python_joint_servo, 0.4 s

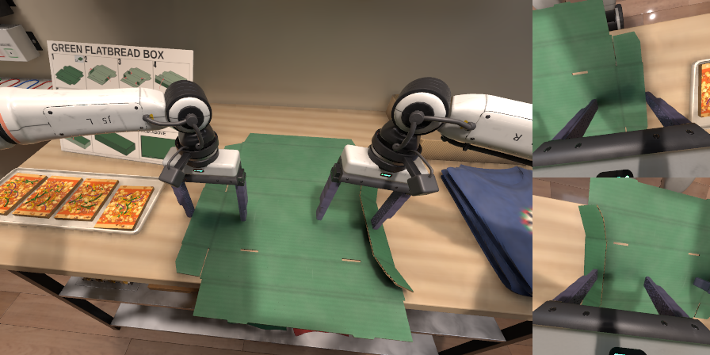R joints 89 41 -91 103 -88 83 -117, 457 -139 45, 1 12 -99, 2 99 12, 109. L joints 93 36 -99 100 -88 82 -117, 460 148 24, 0 -2 -100, 1 100 -2, 112. Torso joints 334. Base. Head 5 45. Camera 149 9 456, 71 6 -71, 9 -100 0
right.servo_j([1.559, 0.708, -1.583, 1.789, -1.528, 1.440, -2.041])
right.gripper.move(0.109)
left.servo_j([1.629, 0.635, -1.730, 1.753, -1.542, 1.424, -2.038])
left.gripper.move(0.112)
torso.move(0.334)
base.move(0.000, 0.000, 0.000)
head.move(0.088, 0.786)

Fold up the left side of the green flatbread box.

right.servo_j([1.523, 0.732, -1.579, 1.790, -1.528, 1.381, -2.077])
right.gripper.move(0.108)
left.servo_j([1.656, 0.605, -1.692, 1.737, -1.491, 1.445, -2.031])
left.gripper.move(0.108)
